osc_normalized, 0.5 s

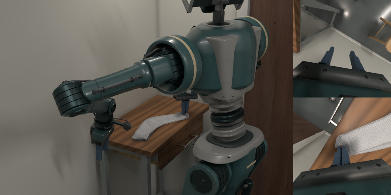R 421 -324 823, 2 3 -100, 49 87 3, 3. L 332 284 882, 21 -3 -98, -45 88 -13, 50. Base. Camera -692 1090 1590, 65 -67 -36, -72 -69 -3

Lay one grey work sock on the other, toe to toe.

[0.170, 0.282, 0.167, -0.632, 0.356, -0.012, 0.99, 0.000, 0.000, 0.000, 0.000, 0.000, 0.000, 0.09, 0.000, 0.000, 0.000]
